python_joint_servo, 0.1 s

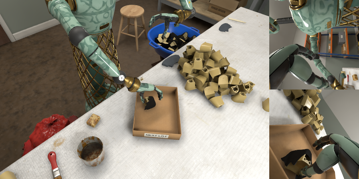R joints 86 14 35 56 70 -15 -148, 544 -67 57, 31 9 -95, 55 80 25, 64, tips 13 1 105, 18 77 106, 3 77 106. L joints 115 28 -2 76 -131 105 -9, 367 143 249, 18 -86 -48, 68 46 -57, 69, tips 12 2 104, 18 -80 106, 3 -80 105. Torso joints 683. Camera 852 -473 716, -47 45 -76, 69 72 0
right.servo_j([1.507, 0.236, 0.606, 0.973, 1.216, -0.260, -2.580])
right.gripper.move(0.064)
right.move_thumb(0.013, 0.001, 0.105)
right.move_index(0.018, 0.077, 0.106)
right.move_middle(0.003, 0.077, 0.106)
left.servo_j([2.007, 0.483, -0.036, 1.321, -2.289, 1.835, -0.153])
left.gripper.move(0.069)
left.move_thumb(0.012, 0.002, 0.104)
left.move_index(0.018, -0.080, 0.106)
left.move_middle(0.003, -0.080, 0.105)
torso.move(0.683)

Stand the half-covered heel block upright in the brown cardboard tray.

right.servo_j([1.660, 0.320, 0.645, 1.177, 1.220, -0.174, -2.605])
right.gripper.move(0.066)
right.move_thumb(0.013, 0.000, 0.105)
right.move_index(0.018, 0.079, 0.105)
right.move_middle(0.003, 0.079, 0.106)
left.servo_j([2.008, 0.483, -0.036, 1.323, -2.289, 1.834, -0.154])
left.move_thumb(0.012, 0.001, 0.105)
